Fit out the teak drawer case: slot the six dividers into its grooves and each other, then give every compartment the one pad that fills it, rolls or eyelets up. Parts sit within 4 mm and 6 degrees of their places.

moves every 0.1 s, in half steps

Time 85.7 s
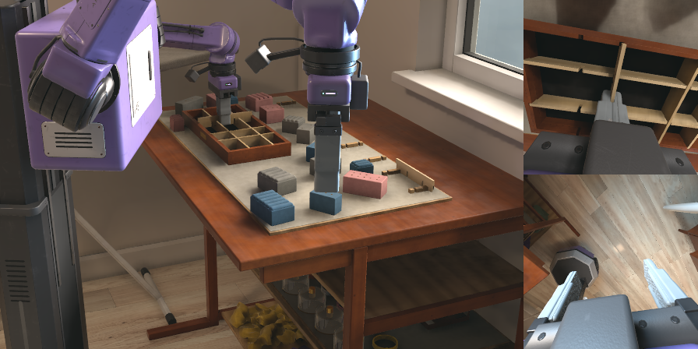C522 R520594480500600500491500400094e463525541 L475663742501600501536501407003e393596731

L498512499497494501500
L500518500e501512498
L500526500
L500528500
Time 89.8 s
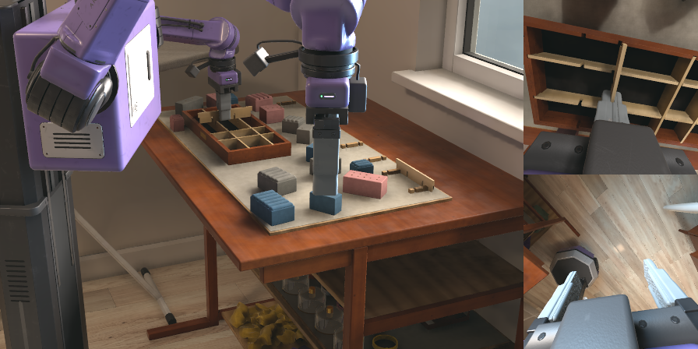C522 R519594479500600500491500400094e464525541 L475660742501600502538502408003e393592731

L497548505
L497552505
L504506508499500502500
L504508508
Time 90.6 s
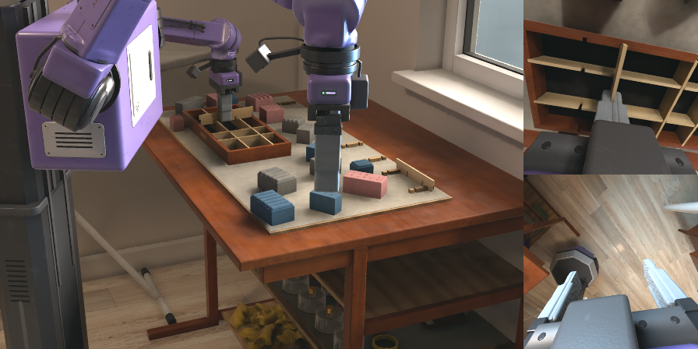C522 R520594480500600500491500400094e463525541 L476661743500600501538501408003e394592732

L500490500
L500478500
L498472499
L498476496499498502500
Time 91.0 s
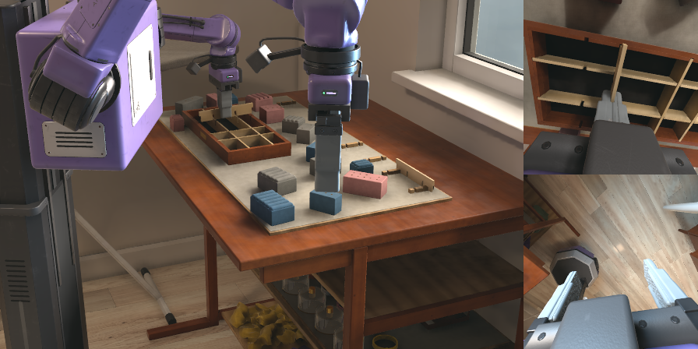C522 R520594480500600500491500400094e463525541 L476658743501600501538501408003e393591731

L497486493
hold
L498498499497500501500
hold
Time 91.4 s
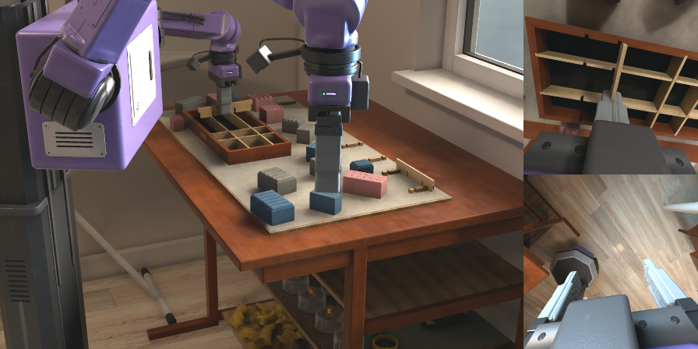C522 R520594480500600500491500400094e463525541 L476656742500600500539500408003e393590731

hold
hold
L503500499499500504500
L503504499
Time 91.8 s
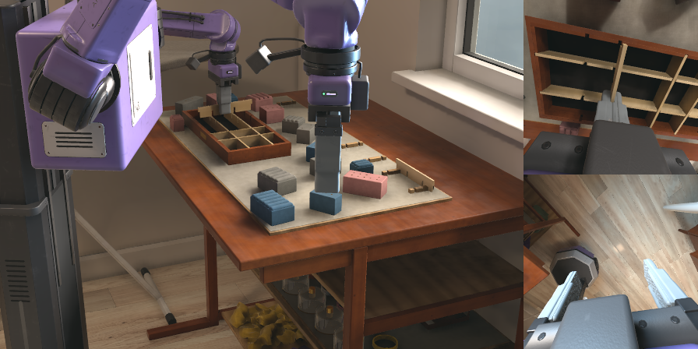C522 R520594480500600500491500400094e463525541 L476656742500600499539500408003e393590731

L504514501502500497500
L502524501506500487500e476528481
L497522498505500486500
L491514496503500492500
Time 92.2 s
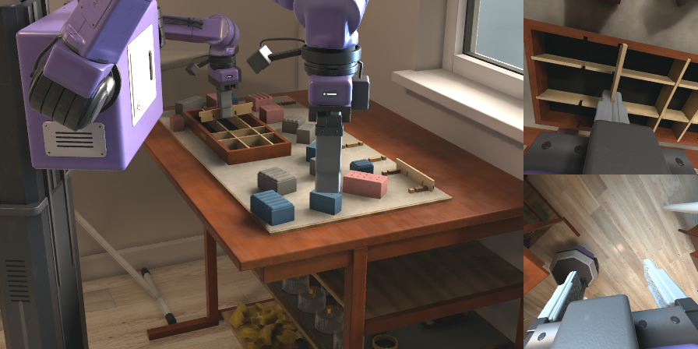C522 R520594480500600500491500400094e463525541 L476659742504600502539500408003e391593730

L491512496499500502500
L495516497498500510500
L498524499494500515500
L500530500494500513500
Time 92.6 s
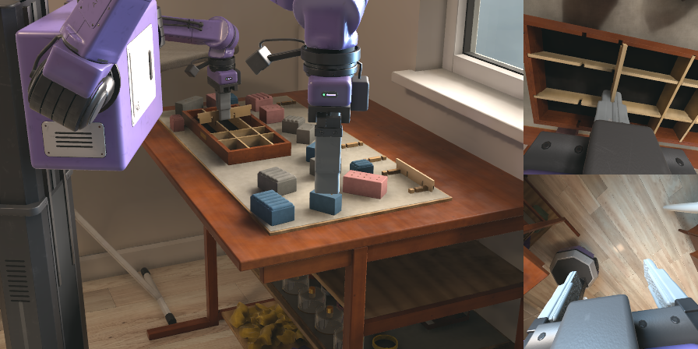C522 R520594480500600500491500400094e464525541 L475660742500600501539501408003e393592731

L499532502495500507500
L498532503
L497532508
L495534511
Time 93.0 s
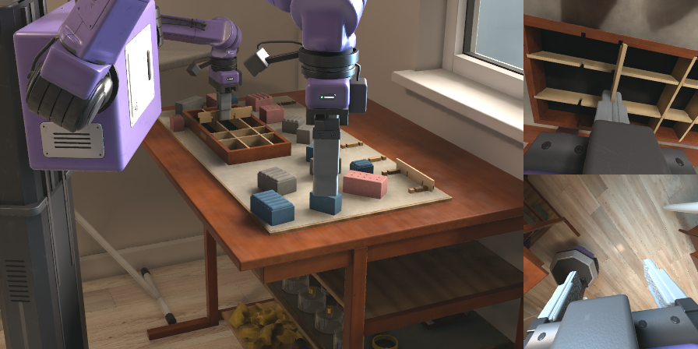C522 R520594479500600500491500400094e464525541 L475660742498600500539501408003e395591732

hold
L496536509
L498536506
L499536502
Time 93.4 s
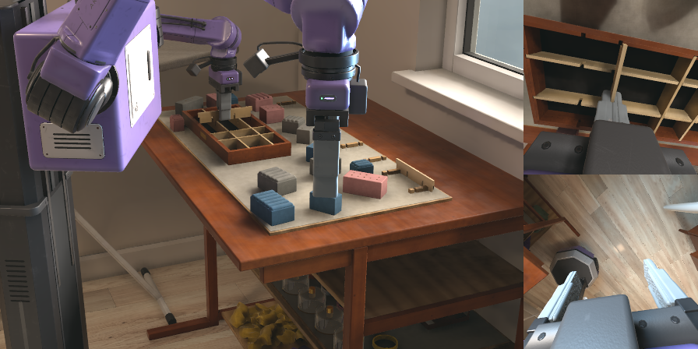C522 R519595479500600500491500400094e464525541 L475660742499600500539500408003e395591732

L501536498
L502536497
hold
L499538497495500504500
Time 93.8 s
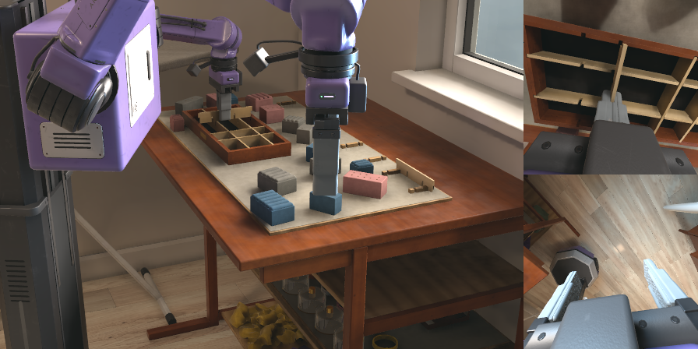C522 R519594479500600500491500400094e464525541 L475660742498600501539502408003e395591733

L499542502
L498546503
L497552505
L497556505
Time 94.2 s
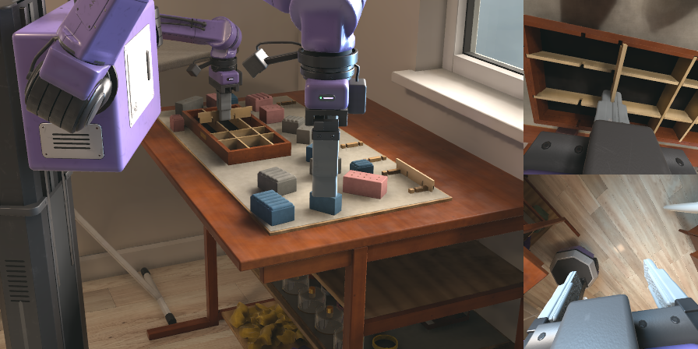C522 R519594478500600500491500400094e464525541 L475660742499600500539501408003e395591733

L506508509499500502500
hold
L506510509
hold
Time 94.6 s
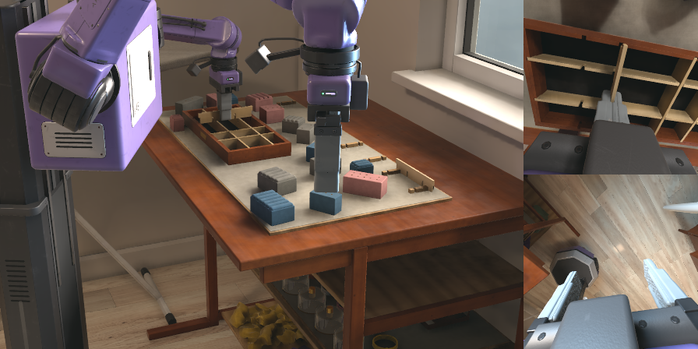C522 R520594480500600500491500400094e463526541 L476660742499600500538500407003e394591732

hold
L502506504
L502506504
L501504503
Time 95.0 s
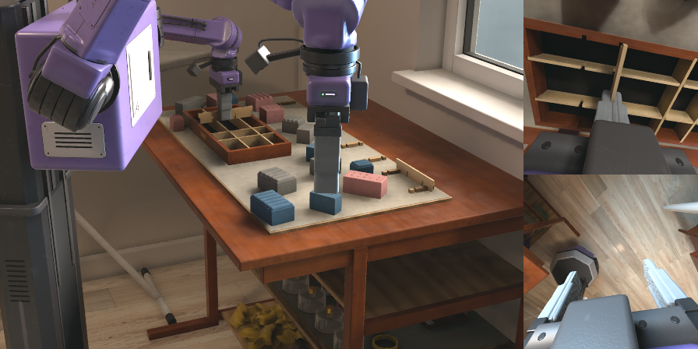C522 R520594480500600500491500400094e463525541 L476660742499600500538500408003e394591732

L499502502
hold
L500498500
L500490500
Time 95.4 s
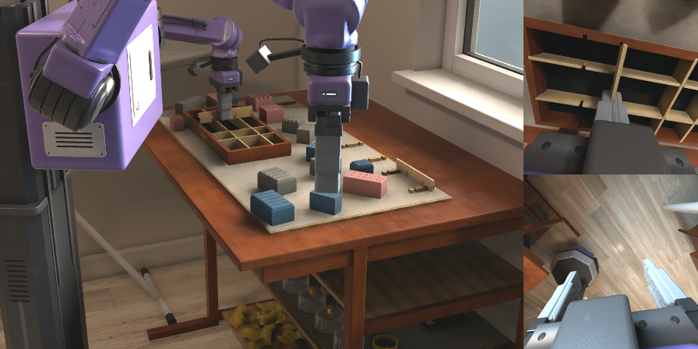C522 R520594480500600500491500400094e463525541 L476660742498600500539501408003e394590732

L500482500
L498480499499500502500
L499482497498498503500
L498490499497498505500
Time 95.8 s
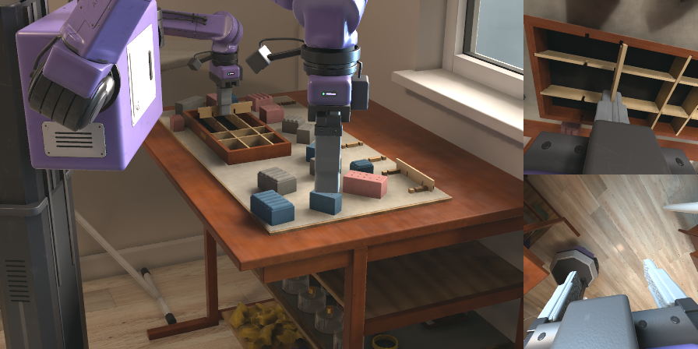C522 R520594480500600500491500400094e463525541 L475656742497600499539501408003e395589732

L500494500
hold
hold
hold
L503514499505502489500
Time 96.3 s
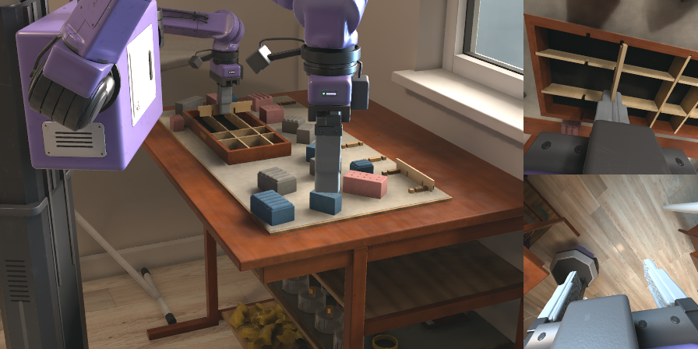C522 R520594480500600500491500400094e463525541 L475656742496600498539500408003e395588733

L504524498508502478500
L499524497e460536470
L492514494e472522478
L491512496501500503500
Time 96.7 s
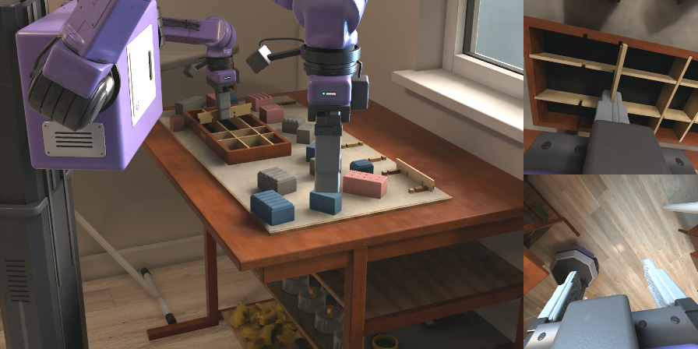C522 R520594480500600500491500400094e463525541 L475659742505600502539499408003e390593729

L495516497498500510500
L497526498494500515500
L498532499494500513500
L499532502494500508500
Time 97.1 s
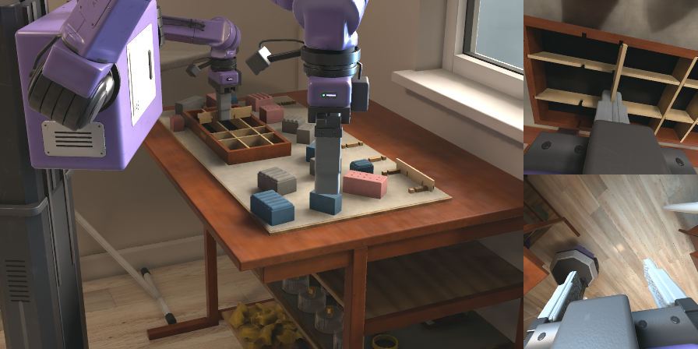C522 R520594480500600500491500400094e464525541 L475660742499600501539501408003e394591732

L499532502
L498512506
L495508507
hold
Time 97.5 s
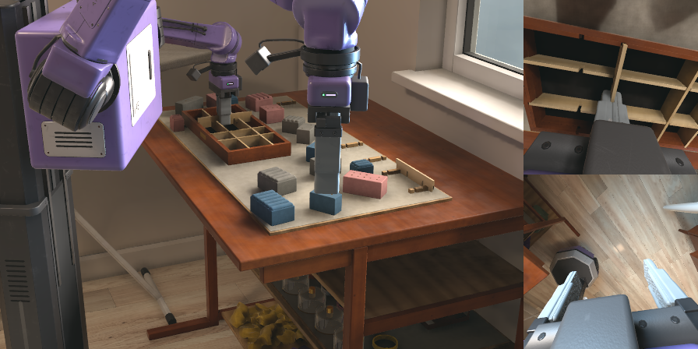C522 R520594480500600500491500400094e464525541 L475663742498600499538500408003e395592732

L497510505
L499510502
L501510498
L502510494
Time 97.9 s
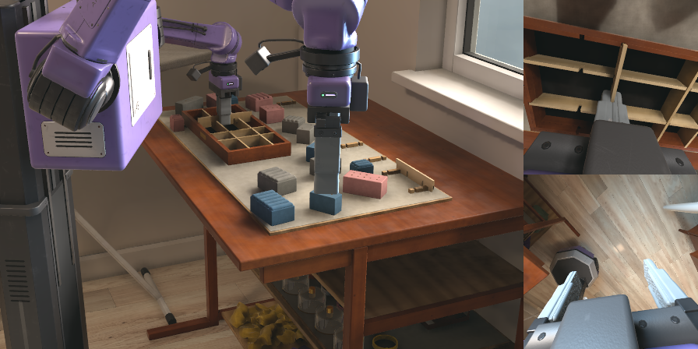C522 R520594480500600500491500400094e464525541 L475663742498600499538500408003e395592732

L503510492
hold
L501512496
L499516497
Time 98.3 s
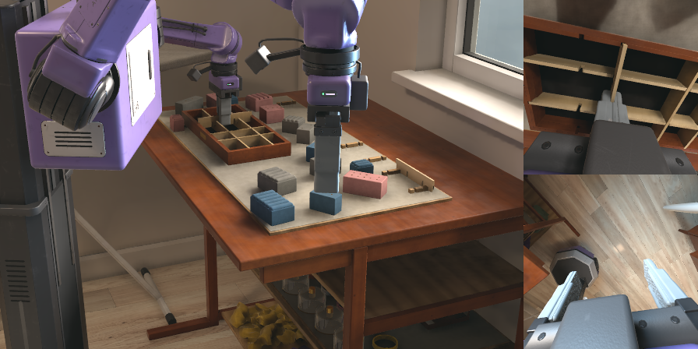C522 R520594480500600500491500400094e464525541 L475663742498600500539501408003e395591733

L497520501
L499526502
L499530502
hold
